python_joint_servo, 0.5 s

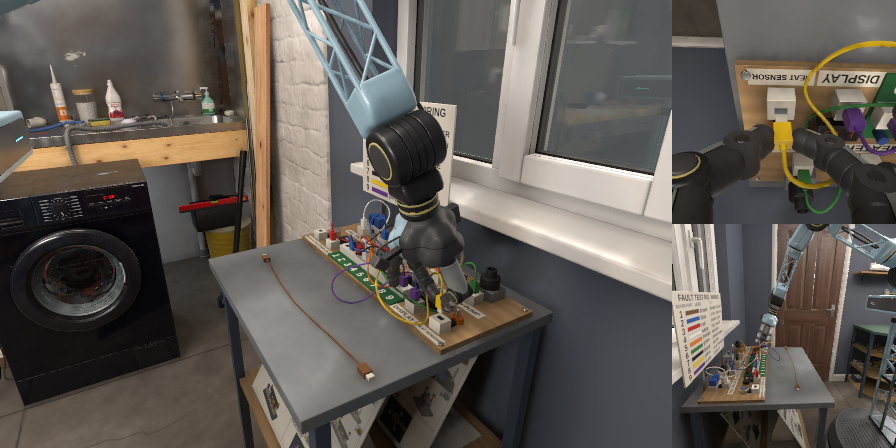R joints -1 60 -31 100 -92 -33 -4, 768 -240 80, 33 5 -94, -3 100 4, 9, tips 0 -18 175, 30 96 176, 0 14 177, -30 96 176. Torso joints 649. Base. Camera 354 -707 447, 40 84 -36, 90 -44 -2
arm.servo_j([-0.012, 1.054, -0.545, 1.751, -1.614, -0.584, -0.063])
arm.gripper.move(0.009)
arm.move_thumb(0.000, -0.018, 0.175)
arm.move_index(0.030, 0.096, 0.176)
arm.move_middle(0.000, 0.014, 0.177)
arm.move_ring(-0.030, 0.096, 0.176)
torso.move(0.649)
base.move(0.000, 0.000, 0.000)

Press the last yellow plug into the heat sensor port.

arm.servo_j([0.006, 1.062, -0.526, 1.754, -1.567, -0.581, -0.108])
arm.gripper.move(0.000)
arm.move_thumb(0.000, 0.002, 0.166)
arm.move_index(0.030, 0.095, 0.176)
arm.move_middle(0.000, -0.018, 0.161)
arm.move_ring(-0.030, 0.095, 0.176)
